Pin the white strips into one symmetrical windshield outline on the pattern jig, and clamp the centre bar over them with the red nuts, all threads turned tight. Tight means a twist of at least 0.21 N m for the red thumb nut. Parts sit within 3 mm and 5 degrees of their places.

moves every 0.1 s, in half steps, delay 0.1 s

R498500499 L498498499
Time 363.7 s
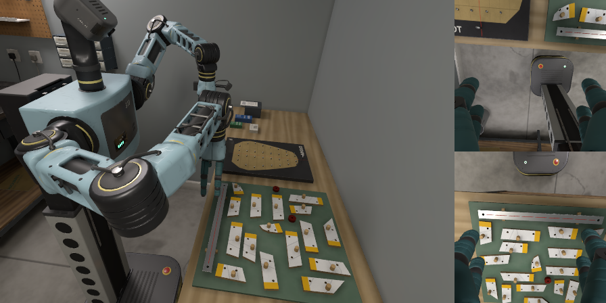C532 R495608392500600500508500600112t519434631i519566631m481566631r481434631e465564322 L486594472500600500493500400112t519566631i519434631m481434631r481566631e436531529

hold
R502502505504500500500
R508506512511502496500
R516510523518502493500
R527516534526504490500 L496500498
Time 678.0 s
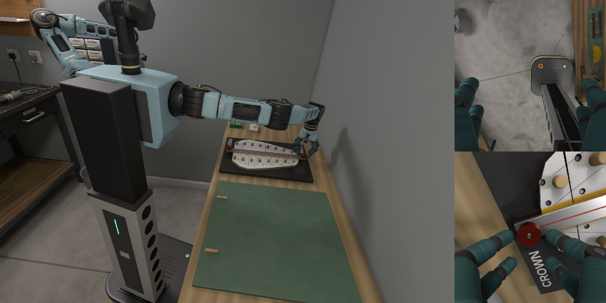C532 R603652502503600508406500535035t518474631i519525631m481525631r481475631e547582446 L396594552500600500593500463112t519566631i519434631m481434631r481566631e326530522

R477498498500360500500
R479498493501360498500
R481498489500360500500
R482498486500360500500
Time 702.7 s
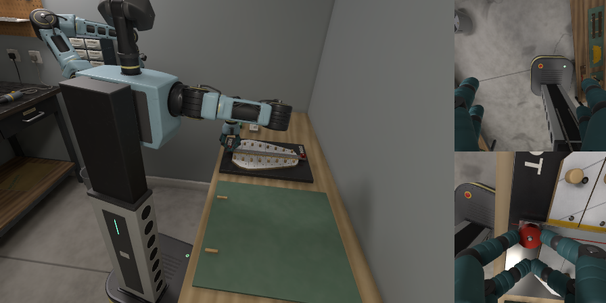C532 R512653506499600492599500485019t518482630i519518630m481506626r481496626e547582444 L396594552500600500593500463112t519566631i519434631m481434631r481566631e326531522

R483500508500632500500
R486500511500632500500
R488500512500630500500
R492500514500630500500
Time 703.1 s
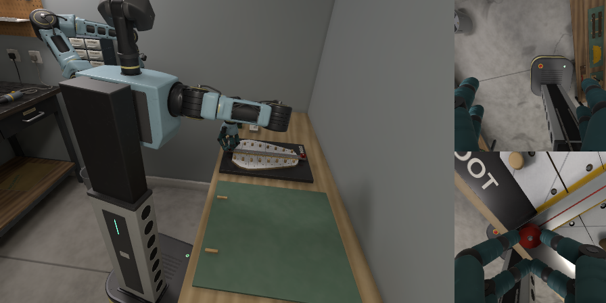C532 R509653507494600495568500427019t518482630i519518631m481506626r481496626e547583444 L396594552500600500593500463112t519566631i519434631m481434631r481566631e326531522

R495500515500624500500
R498500514500614500500
R500500511500594500500
R500500509502574501500
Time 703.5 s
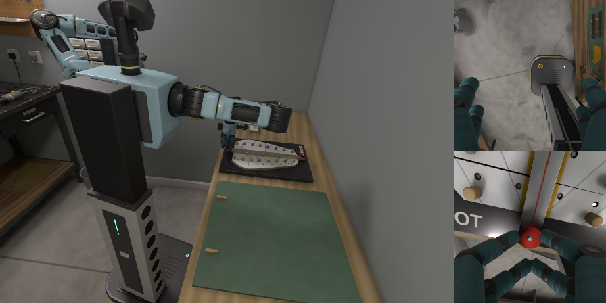C532 R508653510492600500502500400019t518482630i519518631m481506626r481496626e547584443 L396594553500600500593500463112t519566631i519434631m481434631r481566631e326531522

R500500504502546501500
R499500502500524500500
hold
hold
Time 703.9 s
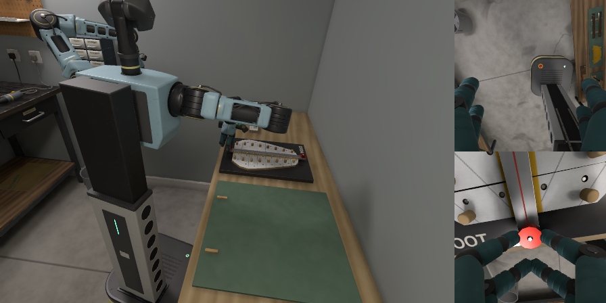C532 R508653511492600503469500405020t518482630i519518631m481506626r481496626e547584443 L396594552500600500593500463112t519566631i519434631m481434631r481566631e326531522

hold
R501500503500526500500
R502500505500548500500i499467481
R502500505502546501500i499467481
